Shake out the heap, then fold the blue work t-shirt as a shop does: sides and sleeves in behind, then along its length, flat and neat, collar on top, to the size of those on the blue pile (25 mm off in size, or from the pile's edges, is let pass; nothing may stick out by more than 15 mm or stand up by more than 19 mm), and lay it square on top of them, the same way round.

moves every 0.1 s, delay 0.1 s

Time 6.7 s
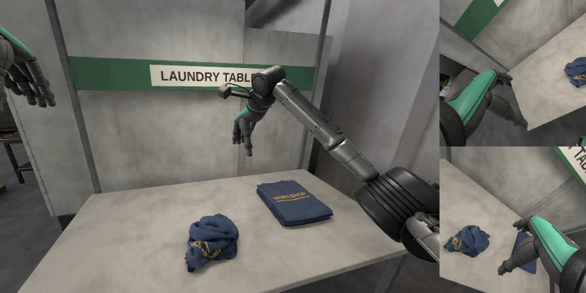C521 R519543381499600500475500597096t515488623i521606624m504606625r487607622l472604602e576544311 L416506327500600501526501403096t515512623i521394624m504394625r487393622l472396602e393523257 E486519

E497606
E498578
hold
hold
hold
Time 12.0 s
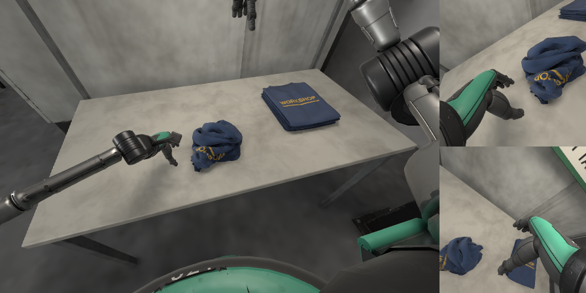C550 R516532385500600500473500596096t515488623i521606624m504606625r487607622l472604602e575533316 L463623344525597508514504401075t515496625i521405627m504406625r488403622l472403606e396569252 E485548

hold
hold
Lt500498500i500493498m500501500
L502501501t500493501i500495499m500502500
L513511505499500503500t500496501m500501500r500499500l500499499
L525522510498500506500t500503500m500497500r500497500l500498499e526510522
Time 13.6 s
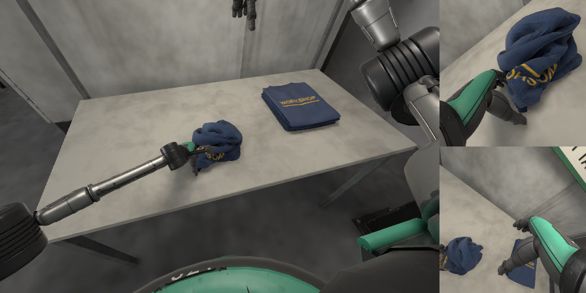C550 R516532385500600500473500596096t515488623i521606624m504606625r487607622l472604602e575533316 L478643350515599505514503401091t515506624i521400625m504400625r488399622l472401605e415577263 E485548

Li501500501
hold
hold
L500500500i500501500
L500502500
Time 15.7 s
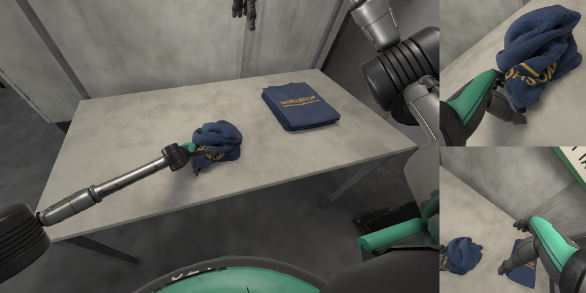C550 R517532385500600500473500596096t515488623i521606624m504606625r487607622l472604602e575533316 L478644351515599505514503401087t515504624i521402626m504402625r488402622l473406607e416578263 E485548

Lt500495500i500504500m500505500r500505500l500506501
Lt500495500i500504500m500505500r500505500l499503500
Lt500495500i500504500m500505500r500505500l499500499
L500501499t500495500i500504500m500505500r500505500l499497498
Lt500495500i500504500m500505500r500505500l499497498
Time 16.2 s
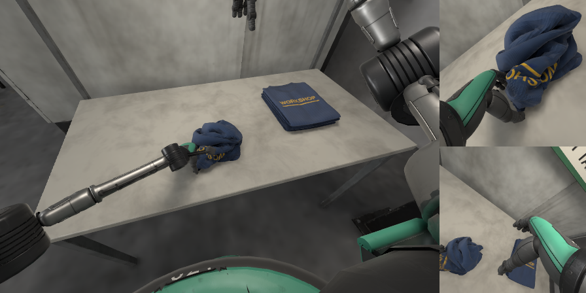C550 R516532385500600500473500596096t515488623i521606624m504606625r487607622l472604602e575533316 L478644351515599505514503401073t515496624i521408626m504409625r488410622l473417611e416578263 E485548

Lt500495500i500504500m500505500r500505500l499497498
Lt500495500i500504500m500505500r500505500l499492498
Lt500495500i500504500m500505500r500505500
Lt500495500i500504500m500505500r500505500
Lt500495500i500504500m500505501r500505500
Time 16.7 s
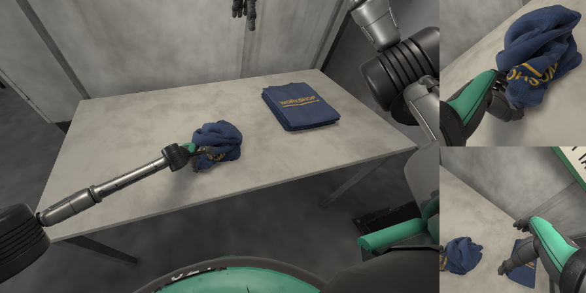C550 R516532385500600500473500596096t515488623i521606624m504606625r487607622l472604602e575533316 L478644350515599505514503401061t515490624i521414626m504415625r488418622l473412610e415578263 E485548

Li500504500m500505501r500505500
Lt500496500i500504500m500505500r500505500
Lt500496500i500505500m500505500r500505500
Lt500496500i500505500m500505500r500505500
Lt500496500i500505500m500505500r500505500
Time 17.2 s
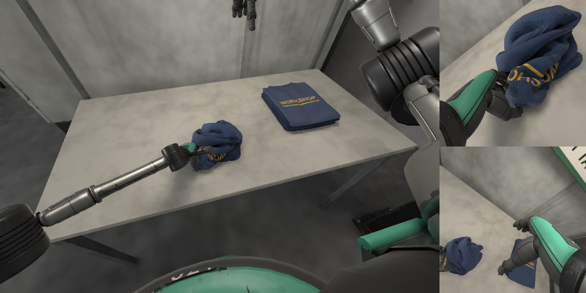C550 R516532385500600500473500596096t515488623i521606624m504606625r487607622l472604602e575533316 L478644351515599505514503401050t515485624i521419626m504421625r488426622l472410609e415578263 E485548

Lt500496500i500505500m500505500r500505500
Lt500496500i500506500m500505500r500505500
Lt500496500i500506500m500505500r500505500
Lt500496500i500506500m500505500r500505500
Lt500496500i500506500m500505500r500505500
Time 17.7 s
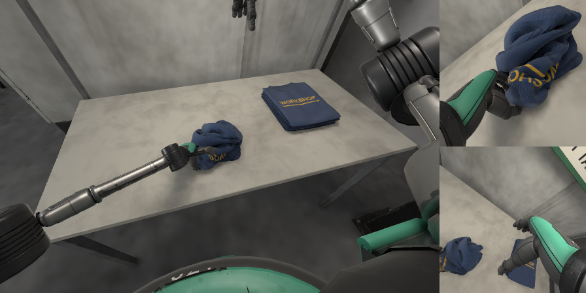C550 R517532385500600500473500596096t515488623i521606624m504606625r487607622l472604602e575533316 L478644350515599505514503401038t515480625i521427626m504428625r488434622l472410609e415578263 E485548

Lt500496500i500507500r500505500
Lt500495500i500507500m499504501r500505500
Lt500495499i500507499m499504500r500505500
Lt500494499i500507499m500505500r500505500
Li500507500m500505500r500505500
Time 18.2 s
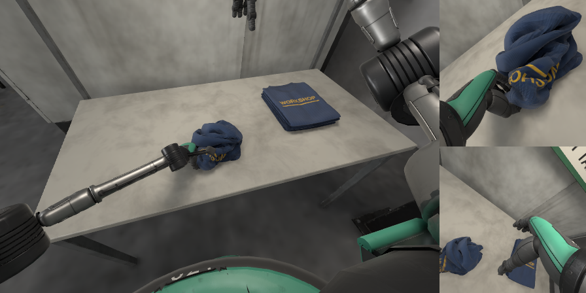C550 R516532385500600500473500596096t515488623i521606624m504606625r487607622l472604602e575533316 L478644351515599505514503401025t515475625i521436626m504434625r488441622l472410609e415578263 E485548

Lm500505500r500505500
Lt499497500i500506499m500504500r500505500
Li500508499m500504500r500505500
Lt500497500m500504500r500505500
Lt500496500i500506499m500504500r500504500
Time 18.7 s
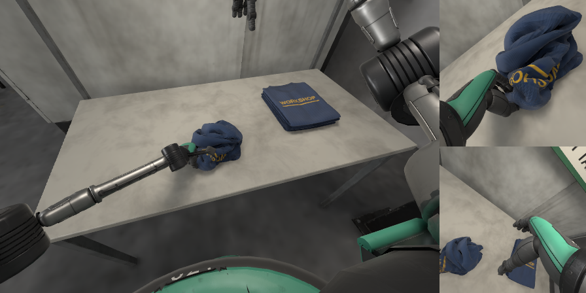C550 R517532385500600500473500596096t515488623i521606624m504606625r487607622l472604602e575533316 L478644351515599505514503401013t515471624i521444626m504441625r488449622l472410609e415578263 E485548

Lt500496500i500507499m500504500
Lt500495500m500504501
L500502500t500494500i500506499m500504501
Lt500493499i500503499m500505500
L500502499t500498499m500505500
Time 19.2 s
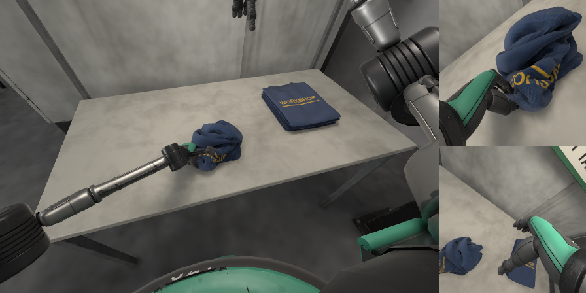C550 R516532385500600500473500596096t515488623i521606624m504606625r487607622l472604602e575533316 L478644351515599505514503401007t515470625i521449626m504447625r488453622l472410609e415578263 E485548

Lt500496499m500503500
Lt502482495i499510496m500503498
L499501499t503468488i498517493m501506496l500501500
Lt505460480i497523489m501509494l500502501
hold
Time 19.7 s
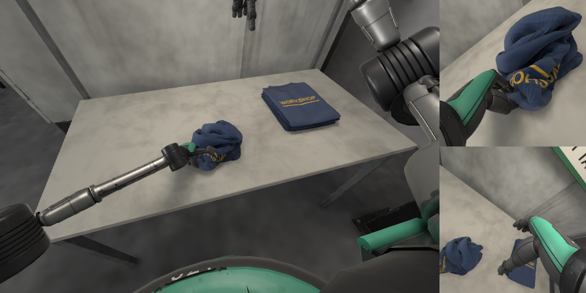C550 R516532385500600500473500596096t515488623i521606624m504606625r487607622l472604602e575533316 L478644351515599505514503401003t515466625i521448626m504450625r488453622l472410609e415578263 E485548

L500502500t506462480l500502501
Lt505465483i498523490l500501500
Lt505463482i497524489
L500501500t505461480i497525488m501510495l500499500
Ll500497499
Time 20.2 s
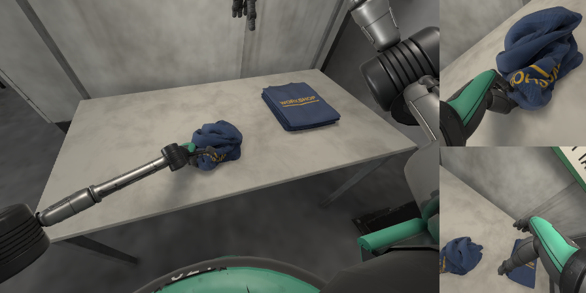C550 R516532385500600500473500596096t515488623i521606624m504606625r487607622l472604602e575533316 L478644351515599505514503401002t515466625i521448626m504450625r488453622l472414610e415578263 E485548

hold
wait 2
L501500499
hold
L500501500m500511494
L500501500t504467485i497520490m500509495l500497499
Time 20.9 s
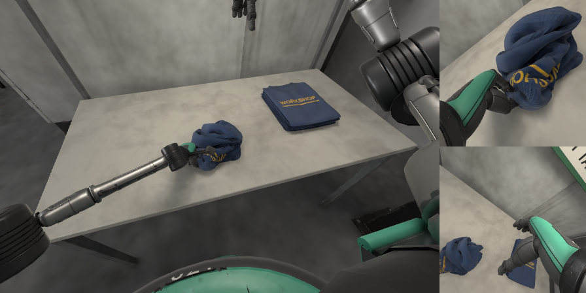C550 R517532385500600500473500596096t515488623i521606624m504606625r487607622l472604602e575533316 L478644350515599505514503401002t515466625i522449626m505450625r488453622l472414610e415578263 E485548

Li497520491
Lt504464483i497523489m501510495
Lt505461480i496525488m501511494
hold
hold
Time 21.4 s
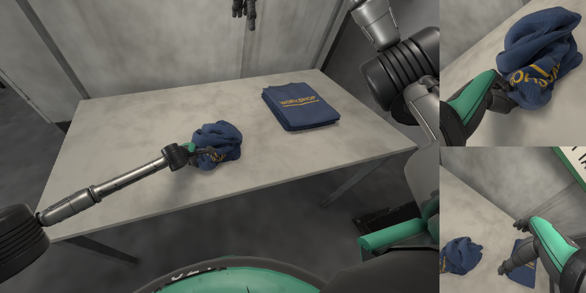C550 R516532385500600500473500596096t515488623i521606624m504606625r487607622l472604602e575533316 L478644350515599505514503401001t515466625i522448626m505450625r488453622l472414610e415578263 E485548

L500501500
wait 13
L500500500
hold
hold
Lt504464483i497522490m498510495
Lt502472488i497518492m498507496
Lt502478492i498515494m499506497l500498499
L500497500t502474490i497517493m501507497
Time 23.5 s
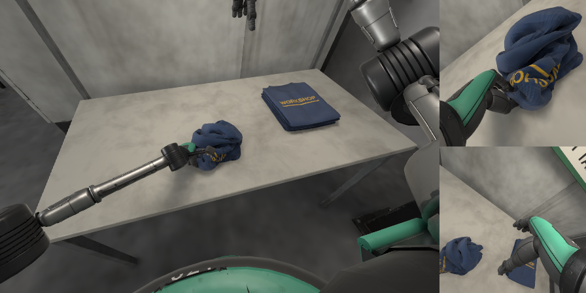C550 R516532385500600500473500596096t515488623i521606624m504606625r487607622l472604602e575533316 L478644350515599505514503401002t515466625i522448626m504450625r488453622l472413610e415578263 E485548

L499486498502500501500t501479493i497514495m500506498
L498475497503500502500m500506497
L497468496504500502500
L497466496504500502500t502475491i496513494
L497466496504500503500t502477492i496512495
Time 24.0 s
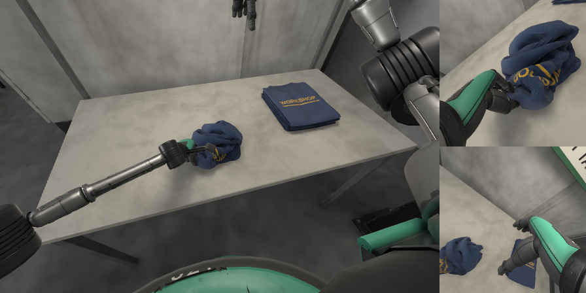C550 R517532385499600500473500596096t515488623i521606624m504606625r487607622l472604602e575533316 L477636349513599508514507401002t515467625i524450626m504450626r488453622l473414610e412576262 E485548

L497466497504499503500e490489502
L498467497504499502500t502473490i496514494m500507496e491488502
L497467496504500502500t503470488i497516493m500508496e491489502
L498467496503500503500t504467486i496518492m501509495e492490501
L497470496503500503500t504463484i495519491m502510495l500497499e494491502
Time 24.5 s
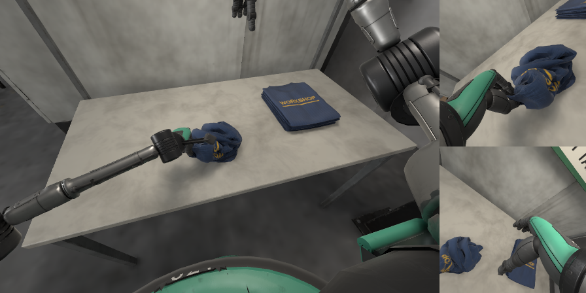C550 R516532385499600500473500596096t515488623i521606624m504606625r487607622l472604602e575533316 L476619348509598516514514402002t515467625i524450625m503450626r488453622l473414610e407572262 E485548

L499480498t505460481i495522489m502511494
Lt505459479i496524488l500498499
Lm499512493
L500500500
hold
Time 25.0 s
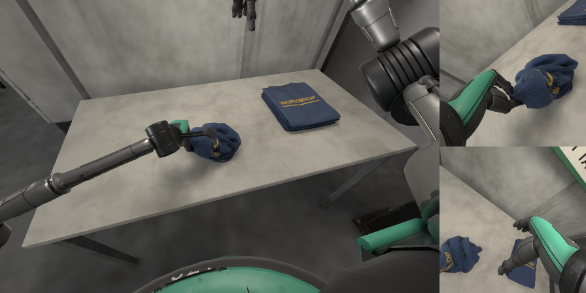C550 R516532385499600500473500596096t515488623i521606624m504606625r487607622l472604602e575533316 L475611347506598518514517403001t515465625i522448626m508450626r488453622l473415610e405569263 E485548

hold
hold
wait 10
L498479500504501501500
L496459501508502502500
L495446502511502502500
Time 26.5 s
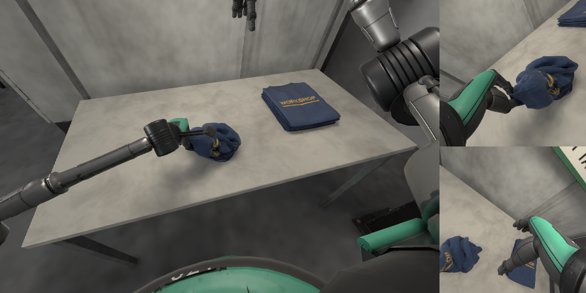C550 R516532385500600500473500596096t515488623i521606624m504606625r487607622l472604602e575533316 L475606347506598521513521403001t515465625i522448626m508449626r488453622l473415610e405569263 E485548

L495447502511502502500e489483502
L495448501510502503500e489481503
L495448501510502503500e490481502
L495448502510503503500e492483501
L495448502511503503500e492483501
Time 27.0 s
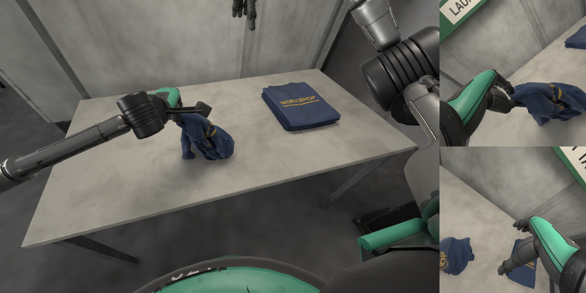C550 R516532385500600500473500596096t515488623i521606624m504606625r487607622l472604602e575533316 L472580348502592538508538408001t515465625i522448626m508449626r488453622l473415610e400560263 E485548

L495448501510502502500e492484501
L495448501510502502500e494482502
L494448502510502503500e494482501
L495448502511502503500e494482501
L496447501511502501500e495483501
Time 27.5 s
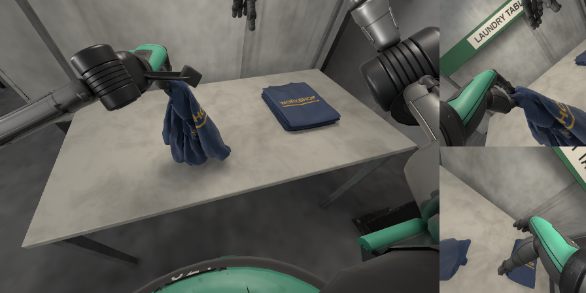C550 R516532385499600500473500596096t515488623i521606624m504606625r487607622l472604602e575533316 L469554350500584554502554416001t515465625i522448626m509449626r488453622l473414610e396552264 E485548

L496446501511502500500e496483501
L495445501511502500500e497484501
L495444501511502499500e499483502
L496444501511501499500e498483502
L496445501512501499500e499483502
